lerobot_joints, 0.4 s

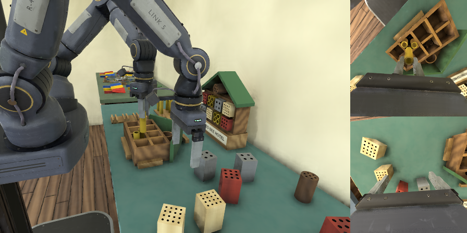R joints 5 25 -16 105 -17 46 -8, 423 -347 936, 0 1 -100, -1 100 1, 110. L joints -24 50 25 97 -40 59 27, 379 -77 949, 0 0 -100, 70 71 0, 23. Torso joints 541. Base. Camera 223 -758 1201, 36 87 -35, 93 -36 4
{"right_j1.pos": 4.8, "right_j2.pos": 24.7, "right_j3.pos": -16.0, "right_j4.pos": 105.0, "right_j5.pos": -17.0, "right_j6.pos": 45.9, "right_j7.pos": -8.3, "right_grip.pos": 100, "left_j1.pos": -24.3, "left_j2.pos": 49.7, "left_j3.pos": 25.3, "left_j4.pos": 97.4, "left_j5.pos": -40.2, "left_j6.pos": 58.7, "left_j7.pos": 27.5, "left_grip.pos": 21, "t1.pos": 541.1, "forward.pos": 0.0, "left.pos": 0.0, "turn_left.pos": 0.0}

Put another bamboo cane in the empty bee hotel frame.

{"right_j1.pos": 4.8, "right_j2.pos": 24.7, "right_j3.pos": -16.0, "right_j4.pos": 105.0, "right_j5.pos": -17.0, "right_j6.pos": 45.9, "right_j7.pos": -8.3, "right_grip.pos": 100, "left_j1.pos": -23.6, "left_j2.pos": 50.8, "left_j3.pos": 25.6, "left_j4.pos": 98.2, "left_j5.pos": -41.8, "left_j6.pos": 57.5, "left_j7.pos": 28.6, "left_grip.pos": 12, "t1.pos": 541.3, "forward.pos": 0.0, "left.pos": 0.0, "turn_left.pos": 0.0}
